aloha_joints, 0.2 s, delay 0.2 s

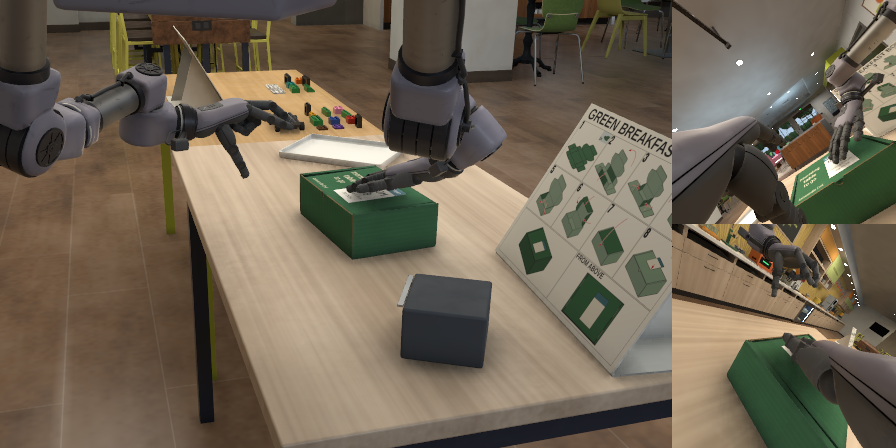R joints 27 -7 60 40 -72 -74, 552 -59 857, 1 19 -98, 35 92 19, 29, tips 56 104 74, 30 143 97, 5 152 103, -20 144 97, -44 120 88. L joints 3 17 93 90 -47 -74, 542 183 968, 50 -51 -70, -49 50 -71, 96, tips 15 12 123, 26 -103 125, 5 -107 125, -11 -40 66, -27 -38 59. Torso joints 591. Base. Camera -728 -389 1345, 88 30 -35, 33 -94 1
[0.052, 0.296, 1.630, 1.575, -0.814, -1.285, 1.00, 0.015, 0.012, 0.123, 0.026, -0.103, 0.125, 0.005, -0.107, 0.125, -0.011, -0.040, 0.066, -0.027, -0.038, 0.059, 0.468, -0.130, 1.039, 0.696, -1.255, -1.285, 0.30, 0.056, 0.104, 0.074, 0.030, 0.143, 0.097, 0.005, 0.152, 0.103, -0.020, 0.144, 0.097, -0.044, 0.120, 0.088, 0.591, 0.000, 0.000, 0.000]

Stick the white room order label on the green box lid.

[0.051, 0.297, 1.630, 1.577, -0.815, -1.285, 1.00, 0.015, 0.012, 0.123, 0.026, -0.104, 0.125, 0.005, -0.107, 0.125, -0.012, -0.041, 0.065, -0.027, -0.038, 0.059, 0.507, -0.126, 0.921, 0.725, -1.212, -1.355, 0.30, 0.056, 0.104, 0.074, 0.030, 0.143, 0.097, 0.005, 0.153, 0.102, -0.020, 0.144, 0.098, -0.044, 0.122, 0.085, 0.591, 0.000, 0.000, 0.000]
